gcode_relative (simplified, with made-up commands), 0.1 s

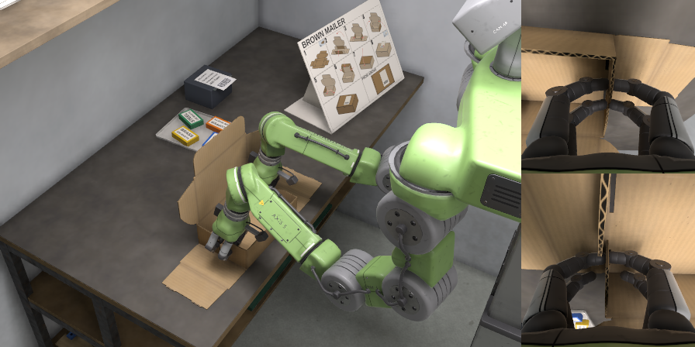R 576 -119 15, 21 0 -98, 1 100 0, 0, tips 18 -8 129, 18 6 132, -18 26 141, -18 -27 140. L 540 108 38, 25 -1 -97, 1 100 0, 0, tips 18 9 129, 18 -5 131, -18 -8 135, -18 9 135. Base. Camera -61 969 1202, 38 -65 -66, -86 -50 0

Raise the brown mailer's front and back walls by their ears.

T2 M100 (middle) 0.0 3.3 -2.9
T2 M100 (ring) 0.0 -3.3 -2.9
